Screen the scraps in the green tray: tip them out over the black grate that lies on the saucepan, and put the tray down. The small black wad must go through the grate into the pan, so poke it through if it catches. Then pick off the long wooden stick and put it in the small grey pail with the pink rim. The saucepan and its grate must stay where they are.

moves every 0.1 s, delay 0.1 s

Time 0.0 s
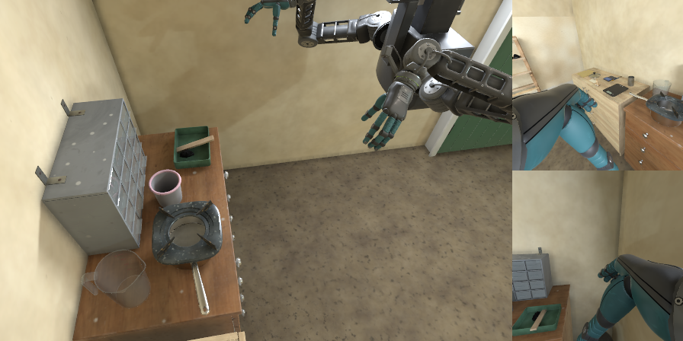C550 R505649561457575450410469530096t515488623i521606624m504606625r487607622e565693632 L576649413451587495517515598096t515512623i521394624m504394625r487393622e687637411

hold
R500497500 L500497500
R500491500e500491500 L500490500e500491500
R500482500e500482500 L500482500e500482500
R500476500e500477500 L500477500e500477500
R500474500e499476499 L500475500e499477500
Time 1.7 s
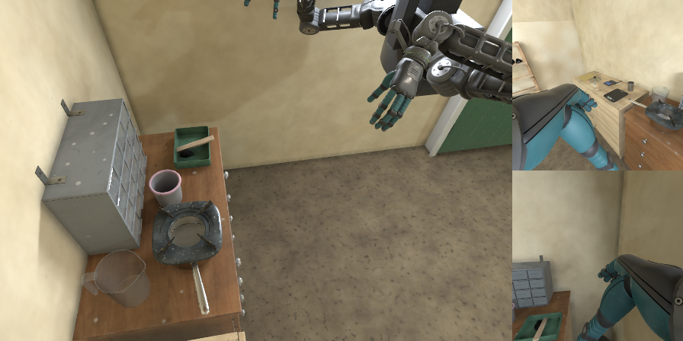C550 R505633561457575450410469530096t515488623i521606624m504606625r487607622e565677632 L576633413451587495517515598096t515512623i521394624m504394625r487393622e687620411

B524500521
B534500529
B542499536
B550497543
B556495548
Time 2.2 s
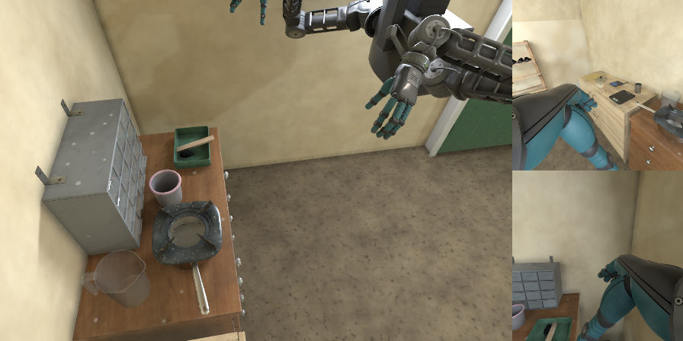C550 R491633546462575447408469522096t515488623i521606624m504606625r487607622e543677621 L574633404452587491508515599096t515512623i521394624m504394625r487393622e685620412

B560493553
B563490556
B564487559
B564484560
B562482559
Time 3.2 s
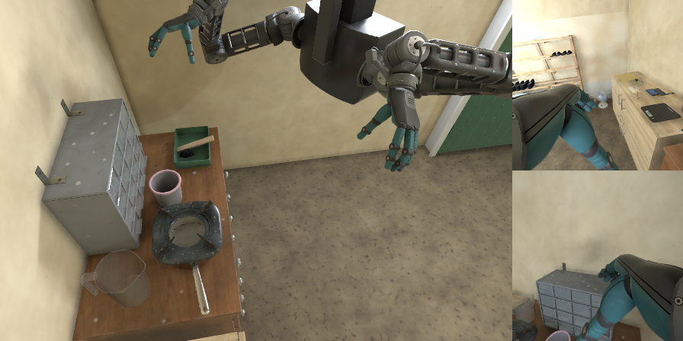C550 R436633474486575436407469483096t515488623i521606624m504606625r487607622e455677564 L569633377459587472468515594096t515512623i521394624m504394625r487393622e668620429

B527484532
B520487524
B513492516
B506497508
hold
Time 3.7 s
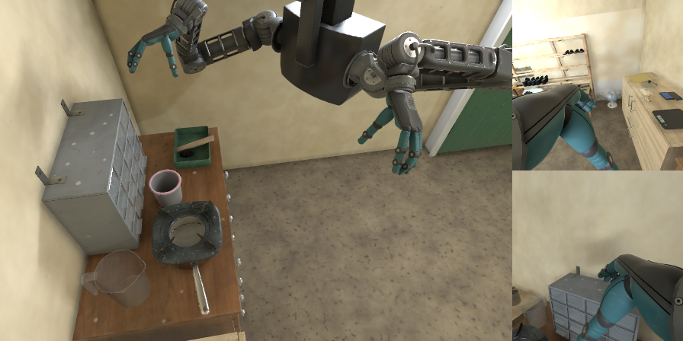C550 R428633456493575435409469473096t515488623i521606624m504606625r487607622e436677548 L570633374463587468458515590096t515512623i521394624m504394625r487393622e663620436

hold
hold
hold
hold
hold
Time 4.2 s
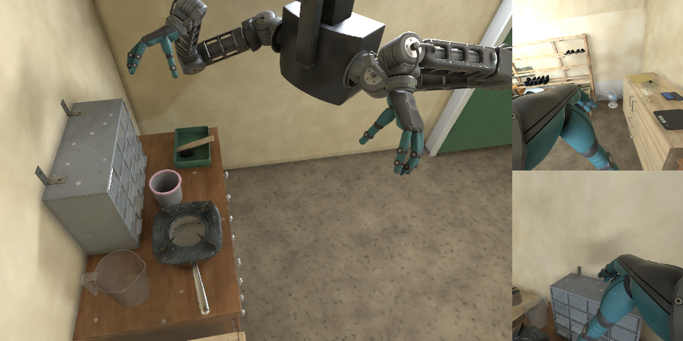C550 R428633455494575435409469473096t515488623i521606624m504606625r487607622e436677547 L571633374463587468458515589096t515512623i521394624m504394625r487393622e663620437

Le499510491
Le498522480
Le495528475
Le493529475
Le491530475
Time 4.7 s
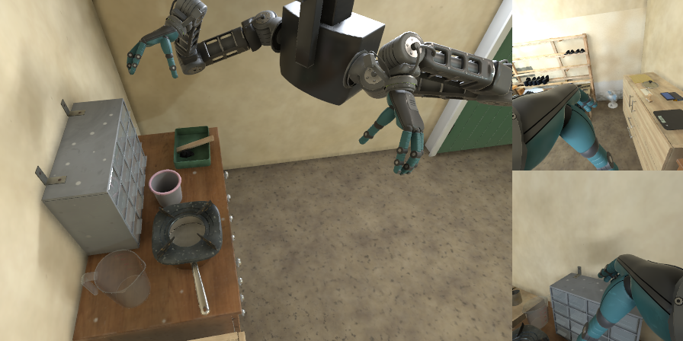C550 R428633455494575435409469473096t515488623i521606624m504606625r487607622e436677547 L571633374463587468458515589096t515512623i521394624m504394625r487393622e662628430

Le488528476
Le487527478
Le487524481
Le489519485
hold
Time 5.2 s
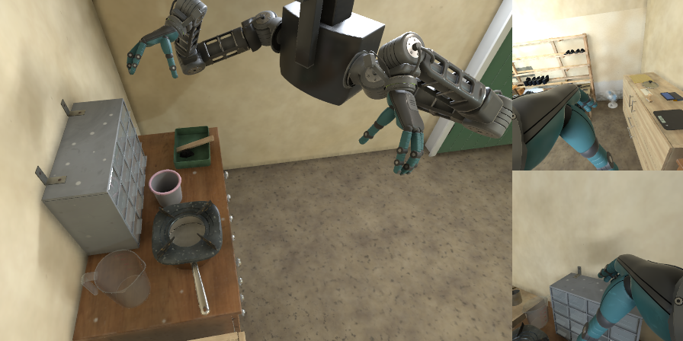C550 R428633455494575435409469473096t515488623i521606624m504606625r487607622e436677547 L571633374463587468458515589096t515512623i521394624m504394625r487393622e656643418

L500500500e494508493
Le494506494
hold
L497503501500501500500t500489501i500511501m500512500r500512500e499501498
L492508502500504499500e501500500
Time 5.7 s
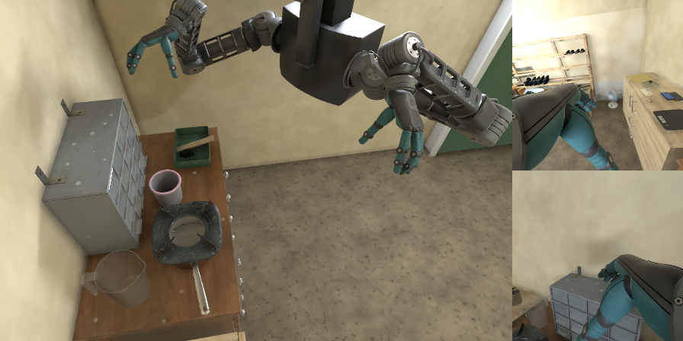C550 R428633455494575435409469473096t515488623i521606624m504606625r487607622e436677547 L571633374463587468458515589096t515512623i521395624m504394625r487393622e653647415

L484516504500508498500t500486501i500513500m500512500r500511500e502499501
L475526507501512497500t500488500i500511500m500512500r500512500e501500500
L467531510501515497500t500488500i500512500m500512500r500512500
L462533514501516497500t500488500i500512500m500512500r500512500
L460533517501516496500t500489500i500512500m500512500r500512500
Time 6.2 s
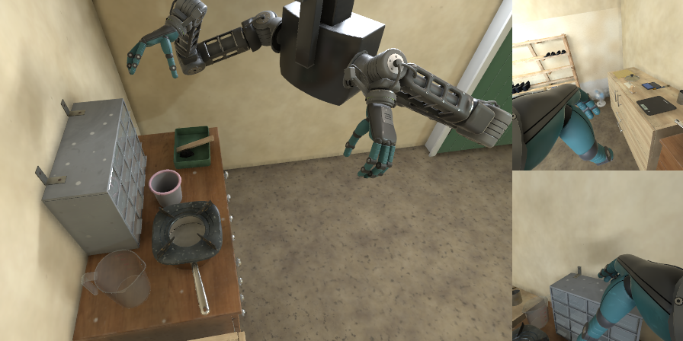C550 R428633455494575435409469473096t515488623i521606624m504606625r487607622e436677547 L558645378462589476477515596060t515491624i521416625m504416625r488415622e653648414

L459531519500516496500t500490500i500512500m500512500r500512500
L460529521500516496500t500491500i500511500m500512500r500512500e474518481
L460528524500515496500t500491500i500505500m500505500r500505500
L461526526499515496500t500497500i500503500m500504500r500504500
L461527527499515497500t500496500
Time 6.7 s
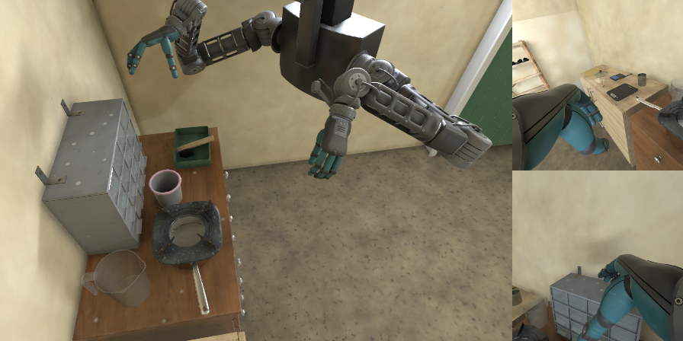C550 R428633455494575435409469473096t515488623i521606624m504606625r487607622e436677547 L537661390464592487507516598030t515476625i521431625m504431625r488430622e640657405

L462526529499515497500t500495498i500505499m500503499
L462525530499515497500t500499500i500501500m500501500
L463524531498514497500t499500500
L464523533498514497500t500501500
L464522535498514497500t500500501
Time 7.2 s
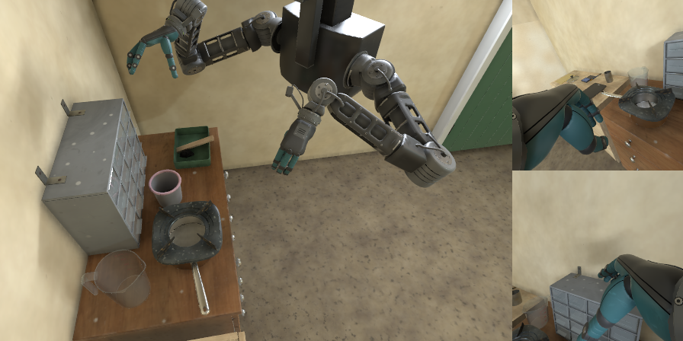C550 R428633455494575435409469473096t515488623i521606624m504606625r487607622e436677547 L516675406467594494534517592026t515474624i521433625m504433625r488432622e620669398

L465522535498514497500t501500500e460514499
L466522536498514497500e462513501
L467521537497514498500e463513503
L468521539497514498500e463513505
L469521539497513499500t499500500e464512507
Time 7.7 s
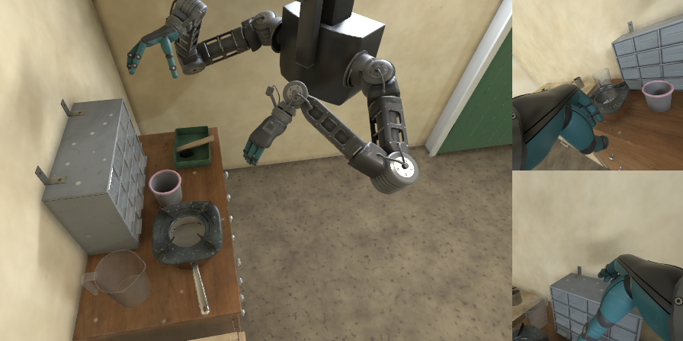C550 R428633455494575435409469473096t515488623i521606624m504606625r487607622e436677547 L498687425472596498558519579026t516474624i521433625m504433625r488432622e598678397

L469521540497513499500
L470520541497514499500
L471520542496514499500
L472520542496514499500e467508513
L473520543496513500500e468506514
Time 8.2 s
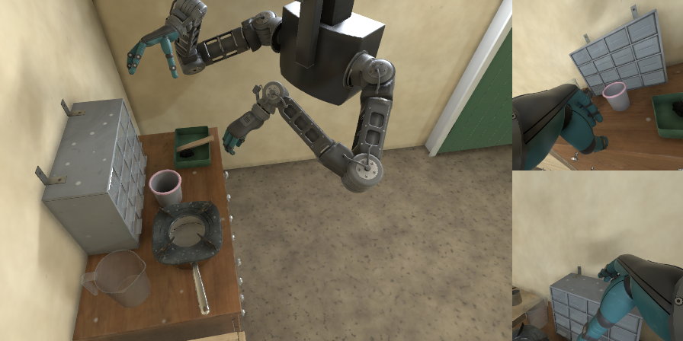C550 R428633455494575435409469473096t515488623i521606624m504606625r487607622e436677547 L483697445474597498575521563026t515474624i521433625m504433625r488432622e578685403

L474520543496513500500e469507516
L475520544496513500500e470507518
L476520544496513501500e471506519
L477519545495514501500
L478520545495514501500
